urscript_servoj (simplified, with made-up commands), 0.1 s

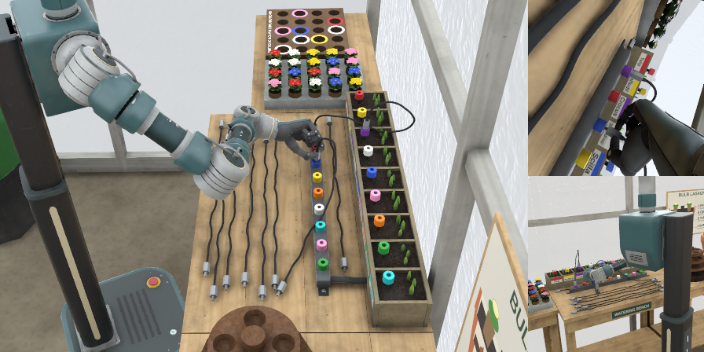R joints 44 32 -82 92 -22 -83 23, 598 -186 70, 40 -85 -34, 89 44 -7, 3, tips 17 34 106, 19 58 107, 6 45 63, -10 42 56, -22 42 51. Torso joints 763. Base. Camera -40 -1353 1192, 28 69 -67, 92 -40 -3
servoj([0.7741, 0.5659, -1.4231, 1.6011, -0.3911, -1.4544, 0.3932])
rq_move(247)
set_thumb([0.017, 0.034, 0.106])
set_index([0.019, 0.058, 0.107])
set_middle([0.006, 0.045, 0.063])
set_ring([-0.010, 0.042, 0.056])
set_little([-0.022, 0.042, 0.051])
set_torso([0.763])
set_base([0.000, 0.000, 0.0000])

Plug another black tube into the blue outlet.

servoj([0.7639, 0.6063, -1.3654, 1.6533, -0.2942, -1.3930, 0.4218])
rq_move(255)
set_thumb([0.019, 0.051, 0.096])
set_index([0.022, 0.041, 0.097])
set_middle([0.006, 0.045, 0.062])
set_ring([-0.011, 0.042, 0.056])
set_little([-0.022, 0.042, 0.050])
set_base([0.000, 0.000, -0.0001])
